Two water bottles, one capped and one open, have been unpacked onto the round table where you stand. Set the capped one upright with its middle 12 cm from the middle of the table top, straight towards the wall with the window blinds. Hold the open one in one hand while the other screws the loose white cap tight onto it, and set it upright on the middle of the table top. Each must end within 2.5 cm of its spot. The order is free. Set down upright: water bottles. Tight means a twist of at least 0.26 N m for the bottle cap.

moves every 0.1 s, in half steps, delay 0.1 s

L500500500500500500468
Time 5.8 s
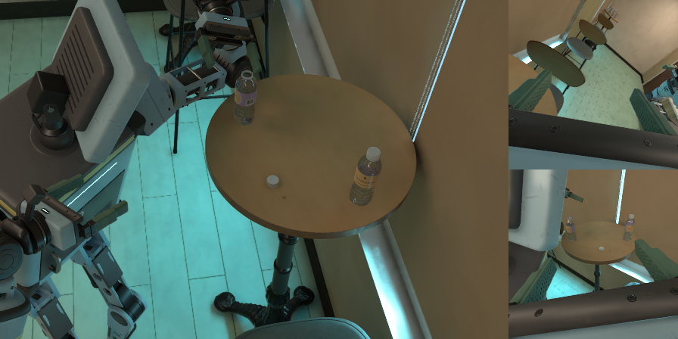C550 R450737435565519574576479439110e400793357 L506743527529522407415461465110e505804598

L500500506502502498500
L501500514506504496500
L501502528512506494500
L500504542518508491500
L502504554523512487500
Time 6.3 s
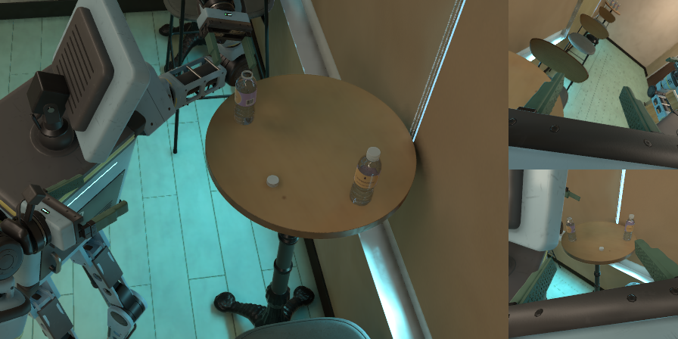C550 R450737435565519574576479439110e400793357 L506744532526527407413466465078e504803599

L504504560527514485500
L506504564529514485500
L504504564529514485500
L502504552523512487500
L503504534514508491500
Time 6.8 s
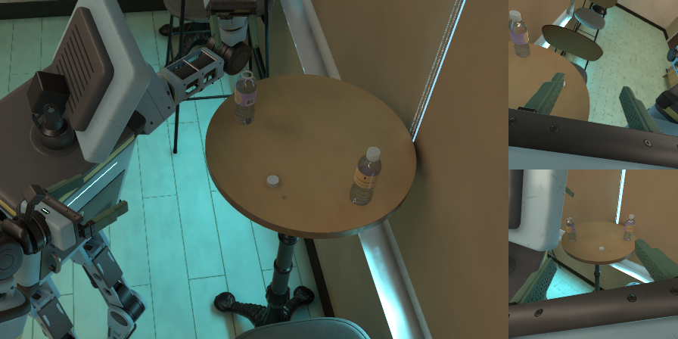C550 R450737435565519574576479439110e400793357 L507745549520546413405487471078e502797602

L503504522508504494500
L503504518506504496500
L501504518508504496500e488494512
L501506520508504496500e475496521
L503506520506504496500e471498523
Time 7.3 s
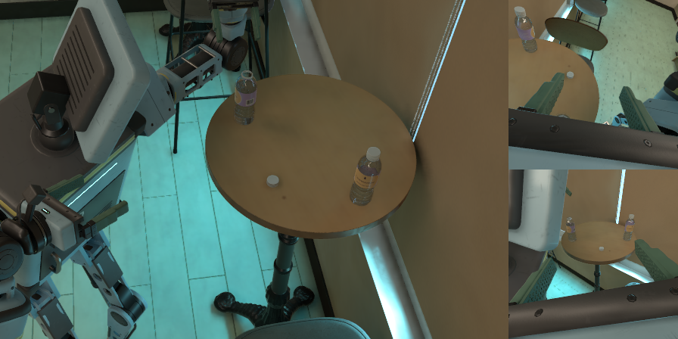C550 R450737435565519574576479439110e400793357 L508746555518552417403495475078e500794604

L503512518504504496500e477506517
L505520518502504496500e477516515
L505522518500504498500e475520515
L503518520500504498500e477516513
L505528522500504496500e478526511
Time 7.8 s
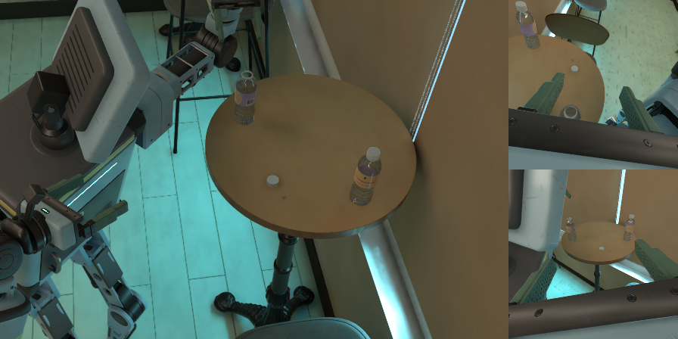C550 R450737435565519574576479439110e400793357 L509750560517553417402498479078e493797609

L509552530494506496500e470558509
L513576538488508498500e462584505
L514586543486508497500e454590500
L512586542486508497500e450584496
L511578538486508499500e448570496
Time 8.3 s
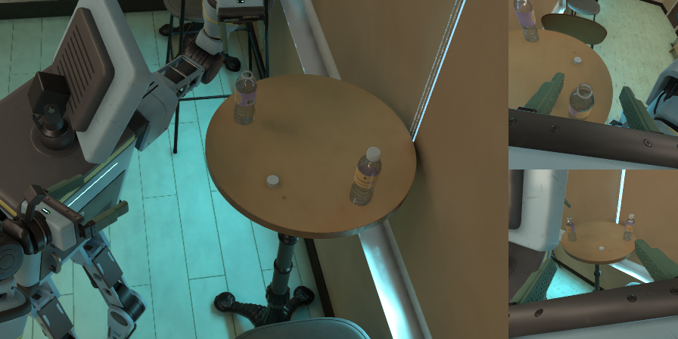C550 R450737435565519574576479439110e400793356 L512768570513545412401500485078e484814611

L511570532488506500500e450552498
L509550522492504498500e456532502
L505532514496502498500e466514505
L502516508498502500500e482502505
hold
